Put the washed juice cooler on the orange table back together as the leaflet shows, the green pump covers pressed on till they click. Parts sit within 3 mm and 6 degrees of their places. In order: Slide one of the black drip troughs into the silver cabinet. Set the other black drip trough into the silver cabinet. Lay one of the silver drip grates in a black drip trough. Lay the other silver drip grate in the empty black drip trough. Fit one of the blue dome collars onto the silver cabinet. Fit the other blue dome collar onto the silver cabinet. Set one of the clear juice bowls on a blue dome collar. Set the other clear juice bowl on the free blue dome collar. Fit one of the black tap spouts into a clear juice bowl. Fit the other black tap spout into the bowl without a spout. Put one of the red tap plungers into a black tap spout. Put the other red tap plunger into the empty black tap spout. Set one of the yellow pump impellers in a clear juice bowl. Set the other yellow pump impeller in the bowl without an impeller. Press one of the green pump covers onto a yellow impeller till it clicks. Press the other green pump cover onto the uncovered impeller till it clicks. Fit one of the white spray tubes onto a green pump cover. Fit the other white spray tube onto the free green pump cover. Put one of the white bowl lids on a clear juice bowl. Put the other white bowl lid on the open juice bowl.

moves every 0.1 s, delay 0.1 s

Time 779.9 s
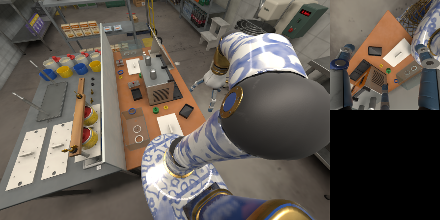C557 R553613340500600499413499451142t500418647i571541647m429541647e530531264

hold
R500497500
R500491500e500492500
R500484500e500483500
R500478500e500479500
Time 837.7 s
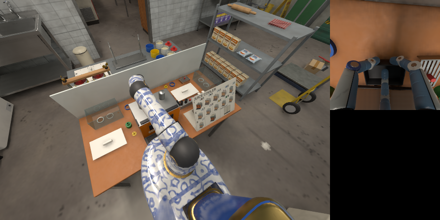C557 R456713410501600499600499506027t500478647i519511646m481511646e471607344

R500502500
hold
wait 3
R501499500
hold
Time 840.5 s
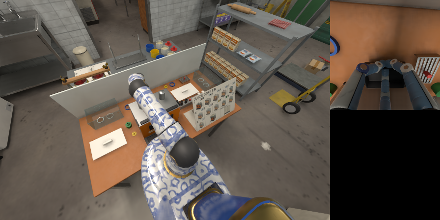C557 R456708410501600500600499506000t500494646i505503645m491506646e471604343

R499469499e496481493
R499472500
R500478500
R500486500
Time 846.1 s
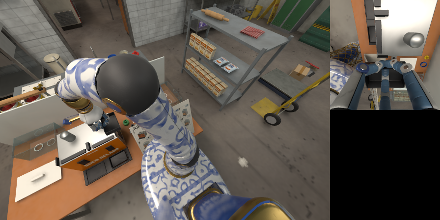C557 R421636309499600496496504600000t500494646i505503645m491506646e487536282

R482499444499479501500
R482503444499478501500
R482509444499476501500
R482514446499475502500
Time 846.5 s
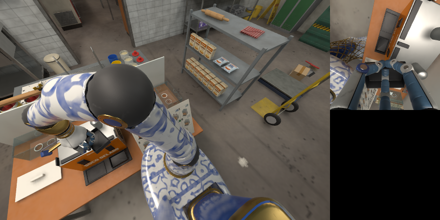C557 R412637284500600495463504593000t500494646i505503645m491506646e485537277

R484521449499474502500
R486527452499473502500
R487535458499473503500e476515487
R488541464499473503500
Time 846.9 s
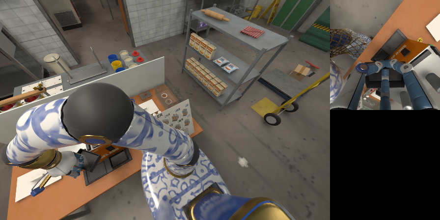C557 R405648262499600494429503570000t500494646i505503645m491506646e476541272

R490547471499473503500
R492552477499473503500
R494555483499474503500
R496556488499476503500
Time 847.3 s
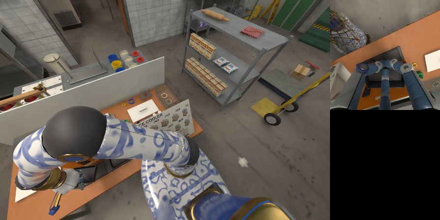C557 R401669249499600493407502535000t500494646i505503645m491506646e463551267

R498552494499479503500
R499545498499483503500
R500534500500488502500
R500523502500492502500
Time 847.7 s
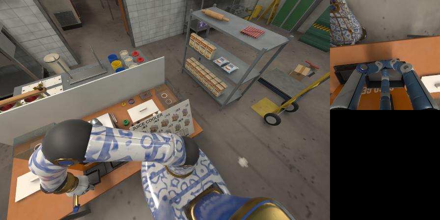C557 R401690246499600492400499506000t500494646i506503645m491506646e451564268

R500512501
R501503501500499501500
hold
hold
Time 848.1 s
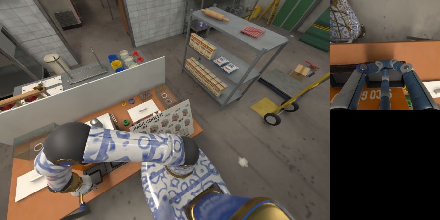C557 R401695247498600491400498501000t500494646i505503645m491506646e448568268

R495507508
R491515516
R490518519
R490518519501501500500
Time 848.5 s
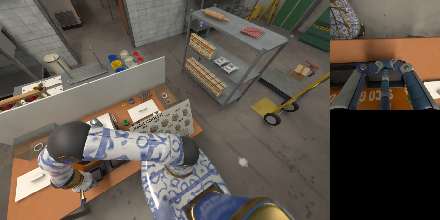C557 R398699251498600491400498501000t500494646i505503645m491506646e447570270

R490517518
R491516517
R495512511
R499507504
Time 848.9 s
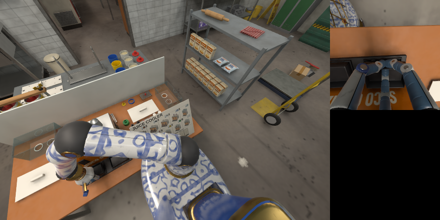C557 R394707258498600492400498502000t500494646i505503645m491506646e442578274

R500505500
R500504500
R502502501
R504501502
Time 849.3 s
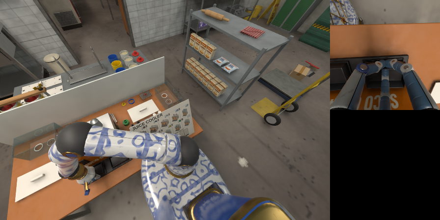C557 R394709259498600492400498502000t500494646i506503645m491506646e441580275

R502502501502500497500
R499503500504500494500
R496503501503500496500
R497501502
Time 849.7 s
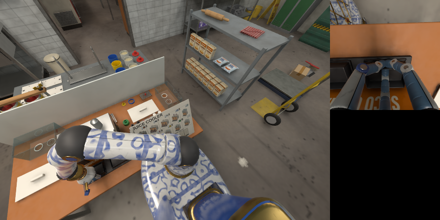C557 R395710259503600496400503502000t500494646i506503645m491506646e441582273

R499502501503500501500
R501504499505500503500
R501505499506500503500
R501504499506500503500
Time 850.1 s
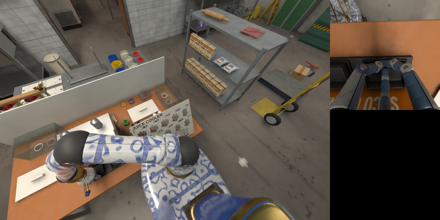C557 R394712260501600501400501502000t500494646i506503645m492505645e440583270

hold
R500500500501500501500
hold
hold
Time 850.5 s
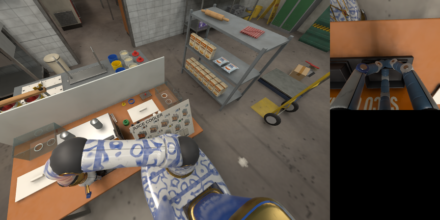C557 R394712259499600505400498502000t500494646i506503645m492505645e441583264

Rt500510495i487493492m513492492
Rt500499500i499500500m501500500
Ri501500500m499500500
Rt500499499i501501499m499501499
Rt500499499i501501499m499501499
Rt500498500i502502500m498501500
Rt500490500i508506500m492504500
R500500500t500486501i512508501m491505501
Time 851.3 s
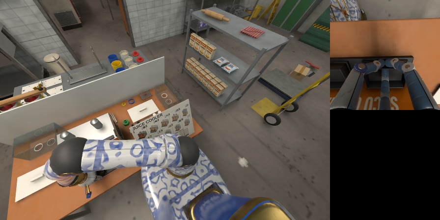C557 R394712259499600505400498502005t500491646i509504645m489507646e441583264

Rt500488500i509506501m494503501
Rt500496500i504503501m498501501
hold
hold
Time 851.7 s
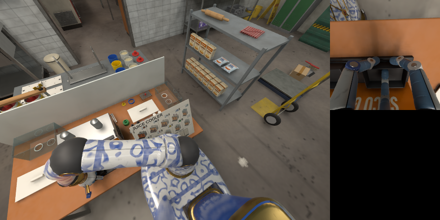C557 R394713259499600505400498502027t500478646i518511646m481511647e441583264

R500488500
R500475500
R501463500500498500500
R500455500499497500500
